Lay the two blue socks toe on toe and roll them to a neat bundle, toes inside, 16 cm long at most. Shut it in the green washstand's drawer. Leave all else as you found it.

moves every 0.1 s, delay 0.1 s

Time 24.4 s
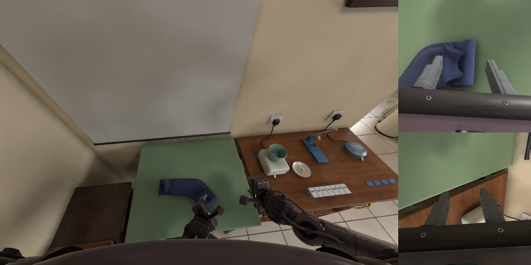C551 R555665305493577564491436576045e623580225 L511685291525574563556542429064e424624213 E500550

L495515506
L497508502
L498503500
hold
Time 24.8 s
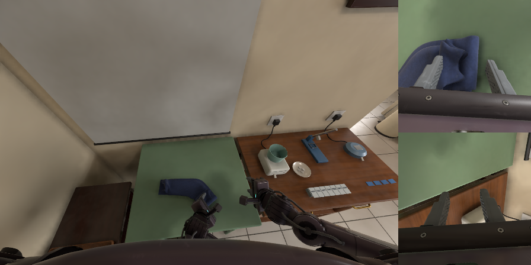C551 R555665305493577564491436576045e624580225 L510691294525573563556542429064e426625215 E500550

hold
L499501500500500500482
hold
hold
hold
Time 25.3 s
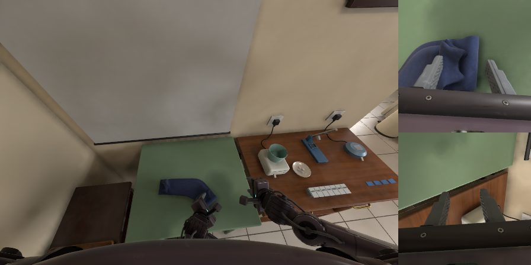C551 R555665305493577564491436576045e624580225 L510691294526574563556542428058e425625215 E500550

L500499499
hold
L499499498500500500483
L499501499
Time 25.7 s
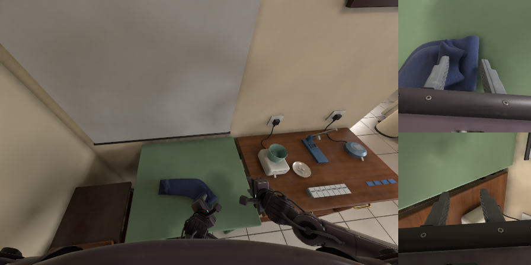C551 R555665305493577564491436576045e624580225 L510691294525573563556542429040e425625215 E500550

L499503500500500500474
L499503500
L499503500
L499504499
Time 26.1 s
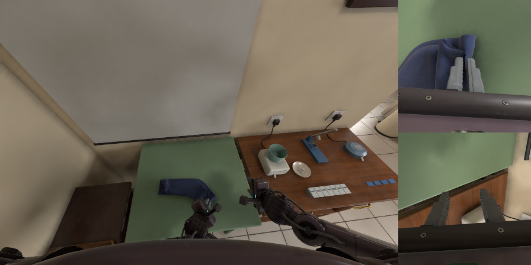C551 R555665305493577564491436576045e624580225 L510692294525574563556542428005e426625215 E500550

L498504499
L498503499
hold
hold
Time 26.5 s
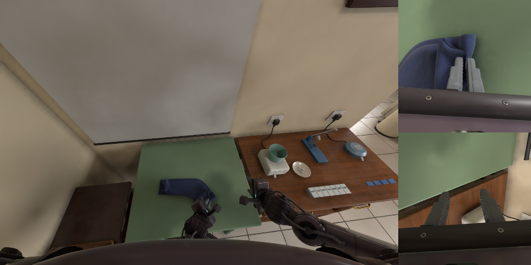C551 R555665305493577564491436576045e624580225 L510693294525573563556542429005e426625215 E500550

hold
hold
L499501499
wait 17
L497496500494499495500
L494491502488499490500
L493488503486499489500
L493487503486499489500
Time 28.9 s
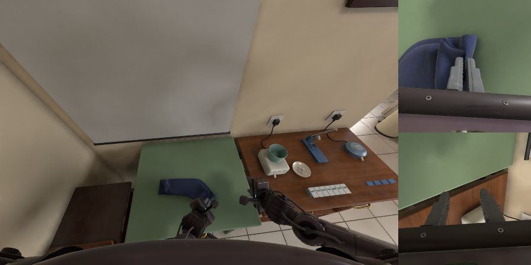C551 R555665305493577564491436576045e624580225 L509692295530577557559531426005e423624215 E500550

L494488504486499488500
L493489505486499488500
L493488506487499488500
L492489507487498489500
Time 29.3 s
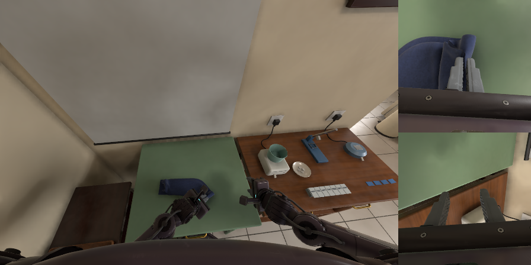C551 R555665305493577564491436576045e624580225 L506687297543581541564504423005e421623212 E500550

L491489508486499488500
L491490509486499488500
L491494509486499488500
L491496509487499488500
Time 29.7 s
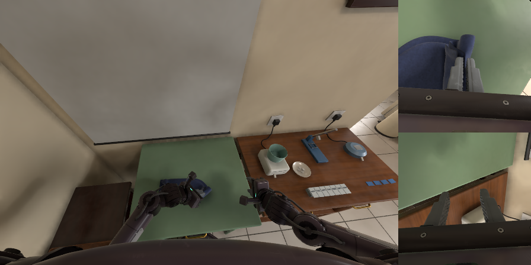C551 R555665305493577564491436576045e624580225 L502682301556579525565478427005e427625214 E500550

L490499510487499487500
L490503510487499487500
L489506511487499488500
L489509512487499488500e494499537
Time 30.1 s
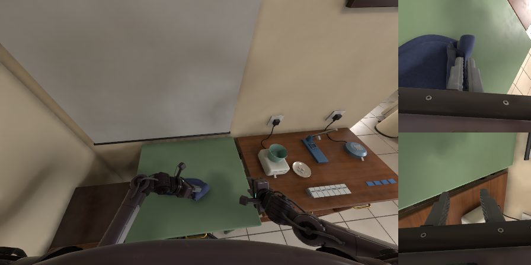C551 R555665305493577564491436576045e624580225 L498682305570571512560452436005e431627225 E500550

L488514513487499487500e486495542
L487518512488499488526e484491543
L490512508493499493500e490493528
hold
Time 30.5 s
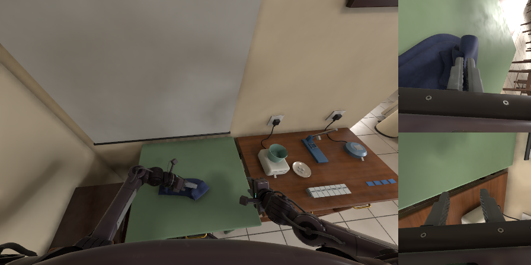C551 R555665305493577564491436576045e624580225 L493688311582557500549430448004e426625242 E500550

L499500498
L499499498500500501500
hold
L498499500501500501500
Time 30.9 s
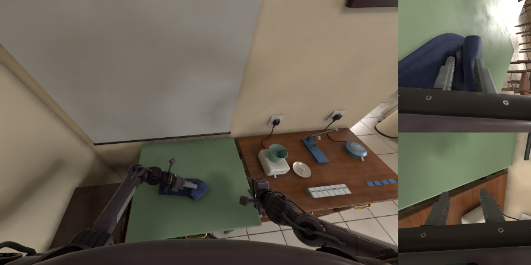C551 R555665305493577564491436576045e624580225 L492689312583556499548428450030e425624245 E500550

L489494501505500504500e489499493
L481488500509500508500e478497484
L486484495512501511500
L496483491513501512500
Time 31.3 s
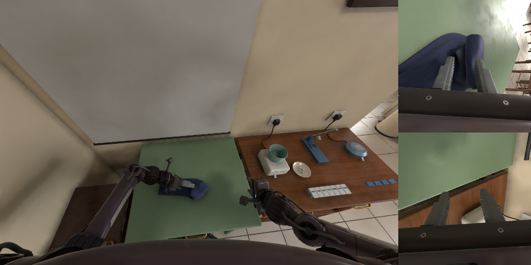C551 R555665305493577564491436576045e624580224 L488687312579562503553435445030e420624240 E500550

L503482488514501513500
L506482485514501513500
L507484483514500512500
L507486482514500512503
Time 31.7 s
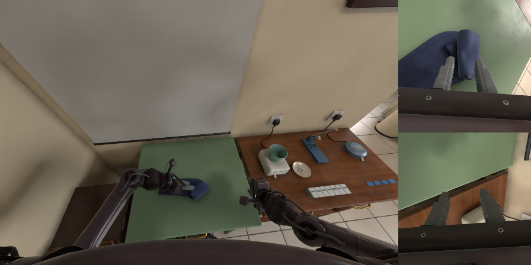C551 R556665305493577564491436576045e624580225 L488679308565574516562460433030e416623227 E500550

L506490484515501513500
L505495486515501513510
L505499487514501512500
L504500487514500512518
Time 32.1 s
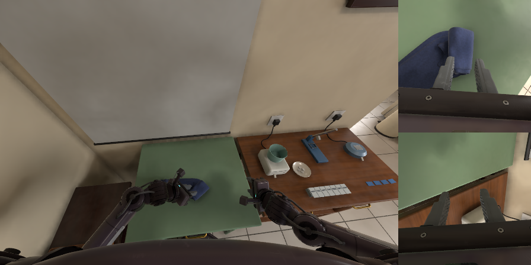C551 R555665305493577564491436576045e624580225 L491675301550580533567488427030e413620213 E500550

L503501488514500513500
L502502489515500513508
L502503489515500513500
L502504489514500513508
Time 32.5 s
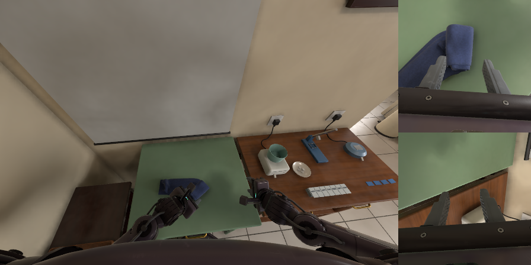C551 R555665305493577564491436576045e624580225 L494675296536579549566516426057e407616209 E500550

L502506490515501513500
L502506491514501513500
L501503494509500508500
hold
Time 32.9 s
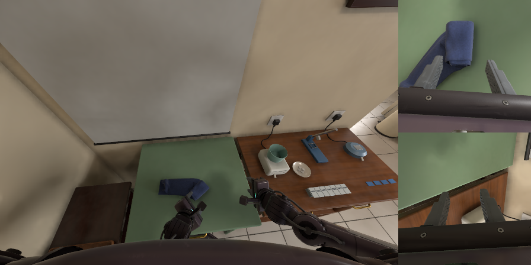C551 R555665305493577564491436576045e624580225 L495677291522573565559543432065e412619210 E500550

hold
L498500501
L500501503
L511507514500501500500
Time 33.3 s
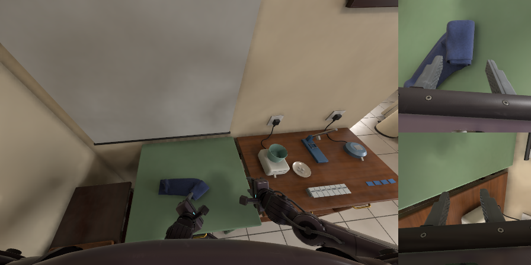C551 R555665305493577564491436576045e624580225 L495678291520572567558547433065e413619210 E500550

L519514525
L512522526500501500500
L500527519
L495521511
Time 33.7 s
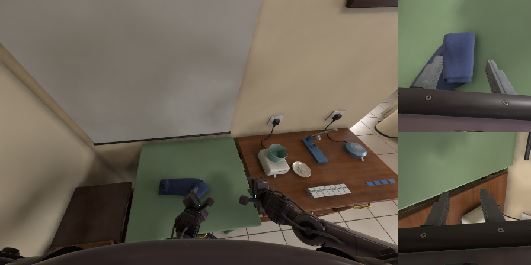C551 R555665305493577564491436576045e624580225 L500684300520572567557547433065e420623215 E500550

L495511504
L497504500
hold
hold
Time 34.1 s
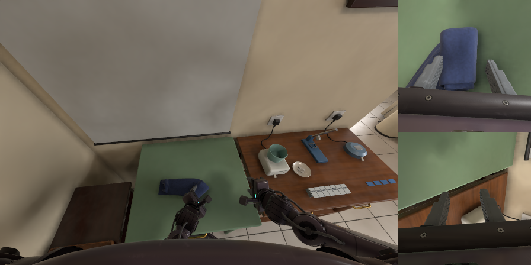C551 R555665305493577564491436576045e624580225 L499690303521572567557547432065e420624217 E500550

L499500499500500500482
hold
hold
hold
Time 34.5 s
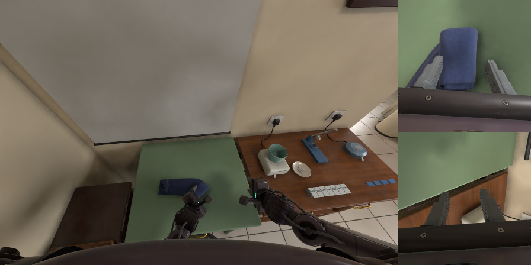C551 R555665305493577564491436576045e624580225 L499690303521572567557547432061e420624217 E500550

hold
hold
L500500500500500500483
L499501500
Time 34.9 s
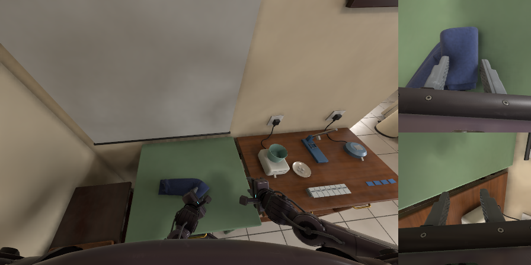C551 R555665305493577564491436576045e624580225 L499691303521572567557547432040e420624217 E500550

L498503501500500500490
L498504501501500500490
L498504501501500500490
L498504500500500500490
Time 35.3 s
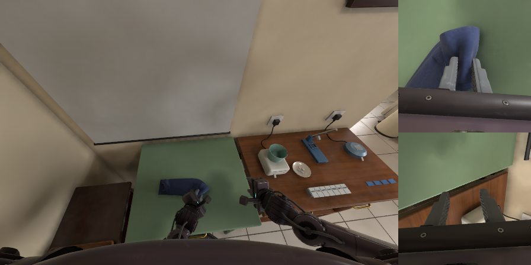C551 R555665305493577564491436576045e624580225 L498692304520571567557547433014e420624218 E500550

L498504500500500500493
L498503500
L498502500
hold
L498502500499500500496
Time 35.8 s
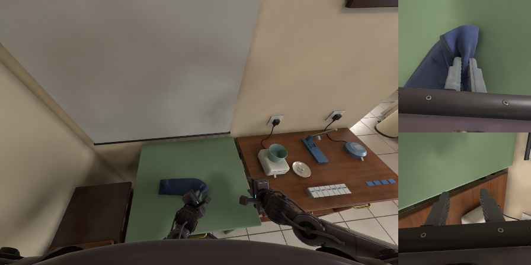C551 R555665305493577564491436576045e624580225 L498693304521571567557547433009e421624218 E500550

hold
hold
L495497499496495495500
L493492499491490490500
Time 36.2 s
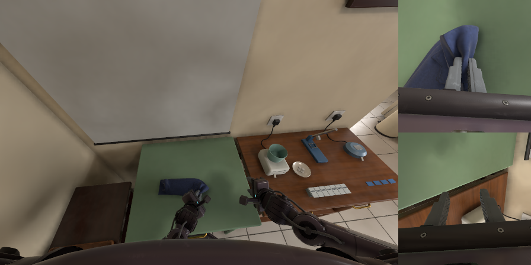C551 R555665305493577564491436576045e624580225 L498693304521571567557547432009e420624218 E500550

L492490499489488489500
L492489500490488489500
L492489500490489488500
L491489500490489488500
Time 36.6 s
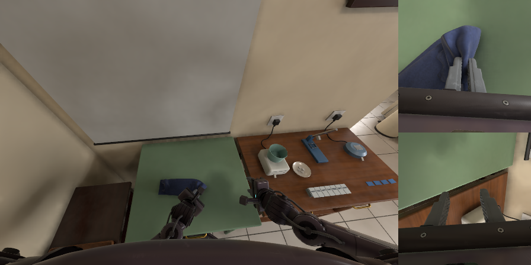C551 R555665305493577564491436576045e624580225 L495689304522577560574527438009e420623214 E500550

L491490500491488488500
L491490501493488487500
L490490501494489486500
L489490501494489485500
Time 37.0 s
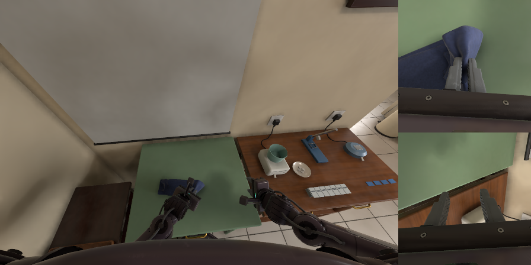C551 R555665305493577564491436576045e624580225 L492685305527580553587504450009e420621208 E500550

L488490502494488486500
L487491503494488486500
L487493502494489486500
L487496502495489485500
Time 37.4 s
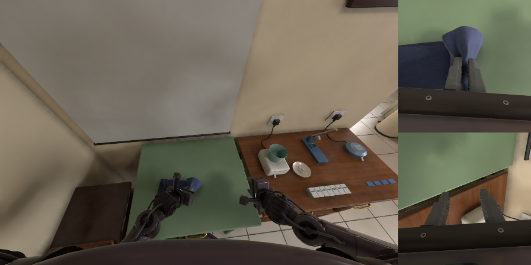C551 R555665305493577564491436576045e624580225 L487680306535579551593481467009e423620201 E500550

L487499503496488485504
L486501502497489485500
L485503503498489485500
L485506503499488485500
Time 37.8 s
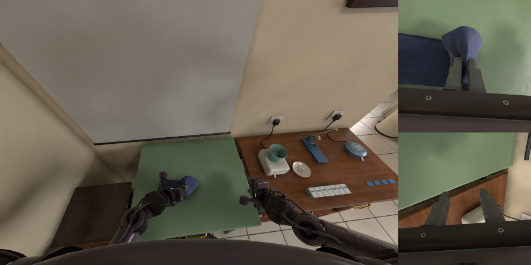C551 R555665305493577564491436576045e624580225 L481680307543573553590458485009e427619197 E500550

L484508503499488485500
L483510503499488485500
L481515503500488484500
L482518503501489486527
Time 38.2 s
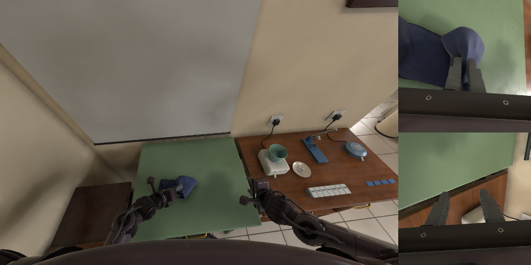C551 R555665305493577564491436576045e624580225 L474683309548564560579438502009e430618195 E500550

L489512502501494492500
L496503501501498497500
hold
L499500499
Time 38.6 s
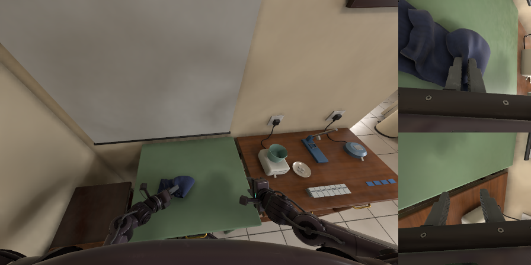C551 R556665305493577564491436576045e624580225 L469689310550556566569428509008e431619196 E500550

hold
hold
hold
L498498498500500501500
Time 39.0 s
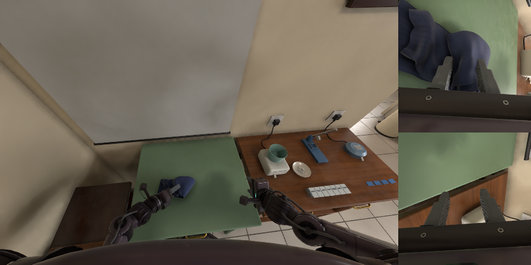C551 R555665305493577564491436576045e624580225 L469689310550556566569428509036e431619196 E500550

L493494491501502506500
L489489485501504511500
L495485486501505515500
L503484490502505517500
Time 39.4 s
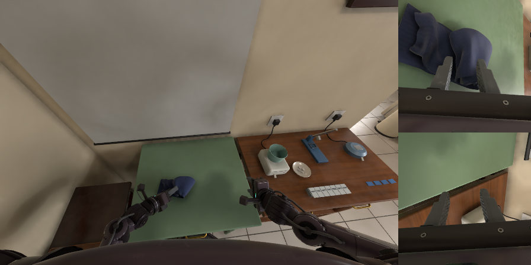C551 R556665305493577564491436576045e624580225 L466685306546561564577437505036e429616192 E500550

L508483493502505517500
L510483495502505517500
L512484496502505517500
L513485496502505517500
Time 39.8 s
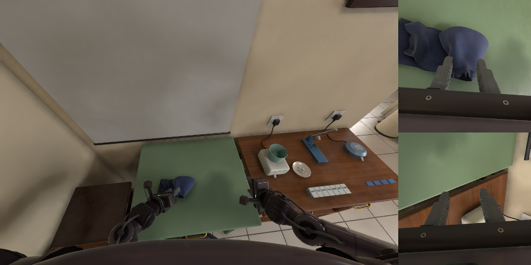C551 R555665305493577564491436576045e624580225 L470678304533570563591459497036e430613186 E500550

L512488496502505517500
L511492496502505517507
L510496496502505517500
L508499496502505517514
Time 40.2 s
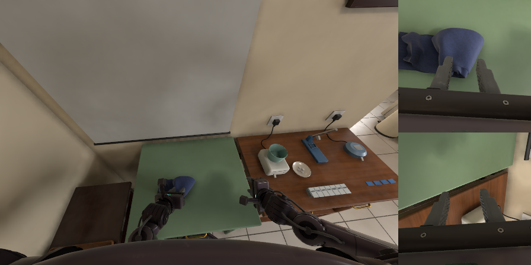C551 R555665305493577564491436576045e624580225 L476674302520575563598484488036e432613185 E500550

L507501495502505517500
L507501495502505517517
L507501496502505517500
L507502496502505517507
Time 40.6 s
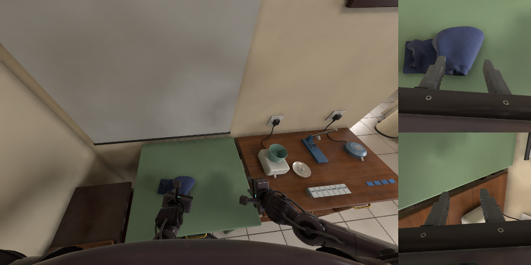C551 R555665305493577564491436576045e624580225 L480674300505576564597510480056e436615189 E500550

L507503495502505517500
L506504496502505518507
L506506496502505518500
L506507496501505516500
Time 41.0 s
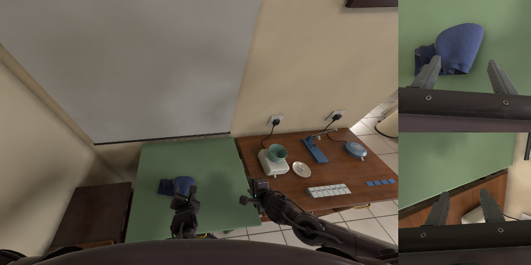C551 R555665305493577564491436576045e624580225 L483676299490574567589537473070e442618193 E500550

L504504498501503509500
hold
L499499499500500500500
hold
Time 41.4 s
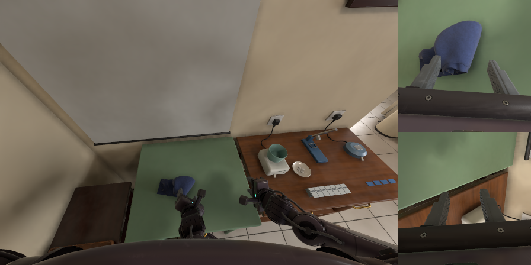C551 R555665305493577564491436576045e624580225 L484677298484571568583547470070e446620196 E500550

hold
L507503515500506500500
L514508530500512500500
L508513530500512500500
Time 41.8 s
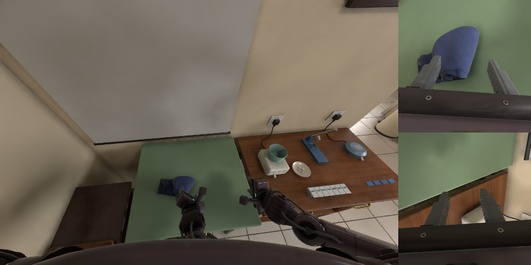C551 R555665305493577564491436576045e624580225 L487678303488571569581547465070e446621198 E500550

L499517522500509500500
L495521514500505499500
L493521508500502499500
L494515504
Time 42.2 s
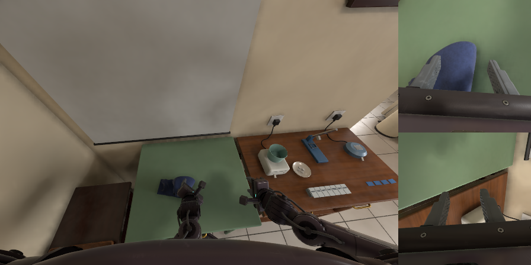C551 R555665305493577564491436576045e624580225 L487687312496572570577547456070e443624205 E500550

L496508502
L497503500
hold
hold
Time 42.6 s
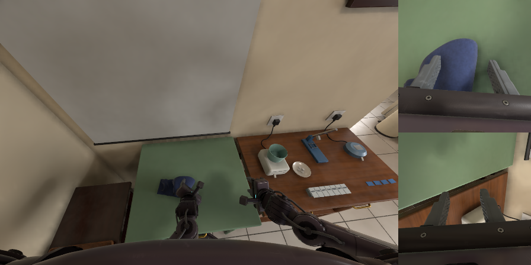C551 R555665305493577564491436576045e624580225 L486690313496571570576547456070e442624207 E500550

L499500499500500500482
hold
hold
hold
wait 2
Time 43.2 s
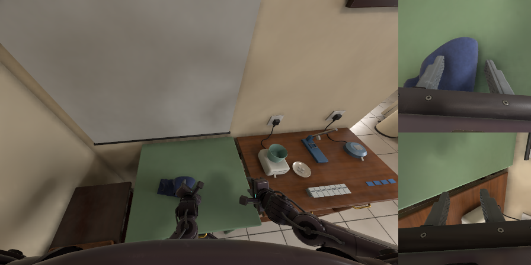C551 R555665305493577564491436576045e624580225 L486690313496572570576547456054e442624207 E500550

L499499500500500500482
L498501500
L497503501500500500490
L497504501501500500490
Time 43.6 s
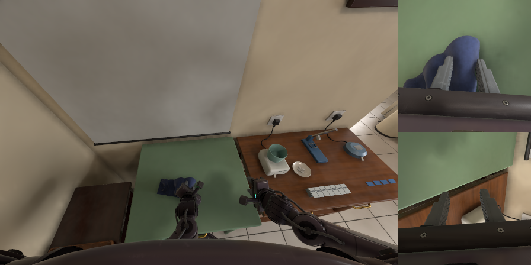C551 R555665305493577564491436576045e624580225 L485691313496572570576547456029e442624207 E500550

L497505501501500500490
L496505500500500500490
L496504500500500500490
L497503500500500500492
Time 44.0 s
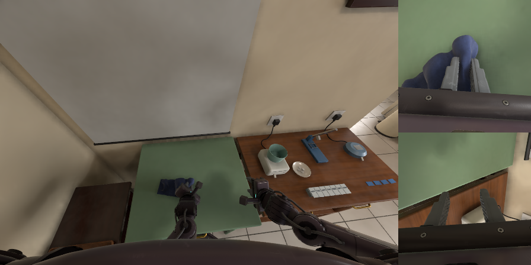C551 R555665305493577564491436576045e624580225 L484693314496571570576547456012e441624207 E500550

hold
hold
L496497498497496494500
L493491497494492488490
L492489496493490485500
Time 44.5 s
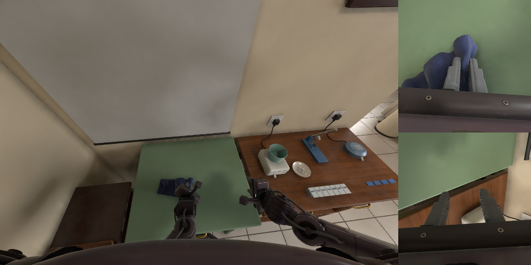C551 R555665305493577564491436576045e624580225 L484692314497572569579544458011e441624207 E500550

L492488495494490485496
L491488496494490486500
L491489496495490486500
L490489497496490485500
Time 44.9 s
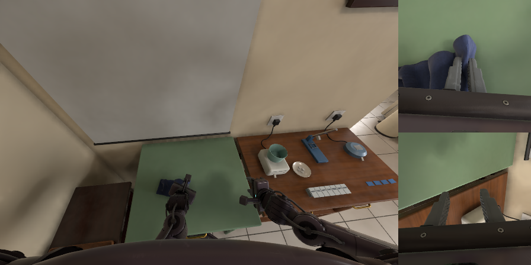C551 R555665305493577564491436576045e624580225 L480687313504579562592521467009e442622201 E500550

L489489497497490485500
L488489497497490485500
L487489497498490485500
L486490497498490485500
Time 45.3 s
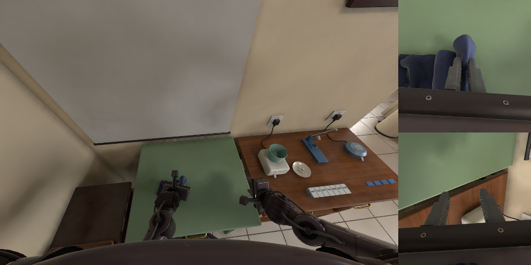C551 R555665305493577564491436576045e624580225 L476682312512580558598498482009e444619195 E500550

L485491498499490484500
L485493497499491484500
L484495497499491485500e505497496
L484498497500490485500e495499497
